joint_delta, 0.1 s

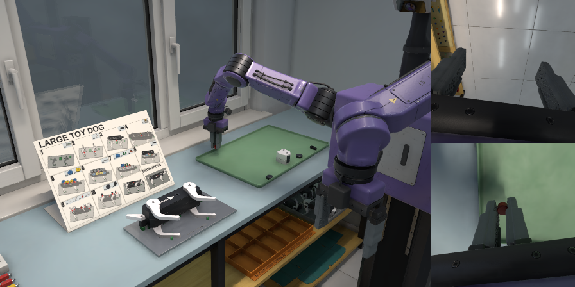R joints 125 48 -74 82 72 -63 -123, 116 -748 773, 0 0 -100, -42 91 0, 14. L joints 161 1 16 97 15 -77 39, 491 150 1017, 0 0 -100, 0 100 0, 94. Torso joints 657. Base. Camera 1026 476 1461, -54 -73 -41, -80 60 -1

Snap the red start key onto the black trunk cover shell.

R500381519602514512528486 L499500500500500501499500 B500500500
